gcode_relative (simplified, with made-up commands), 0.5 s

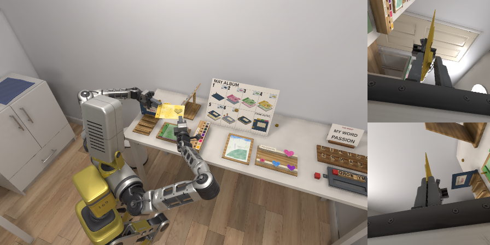R 488 34 221, 57 82 0, 0 0 -100, 1. L 468 204 223, 23 -97 0, 0 0 100, 22. Base. Camera -74 -665 1079, 46 54 -70, 75 -66 -2

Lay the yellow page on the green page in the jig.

T1 G91 G1 X-2.9 Y-4.3 Z-0.1 A0.0 B0.0 C0.0 S0.0
T2 G91 G1 X-8.4 Y29.0 Z-2.0 A8.5 B-5.1 C-5.7 S60.2
